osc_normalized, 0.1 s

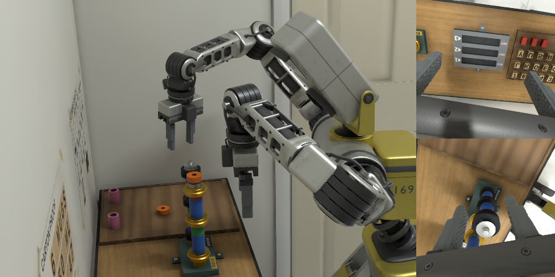R 451 -146 295, 7 -8 -99, -77 -64 0, 51. L 305 245 322, 0 0 -100, 0 100 0, 110. Base. Camera 363 1465 945, 1 -93 -37, -100 1 -5

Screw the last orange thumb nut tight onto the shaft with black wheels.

[0.037, -0.108, -0.065, -0.032, -0.046, 0.203, 0.08, 0.000, 0.000, 0.000, 0.000, 0.000, 0.000, -1.00, 0.000, 0.000, 0.000]
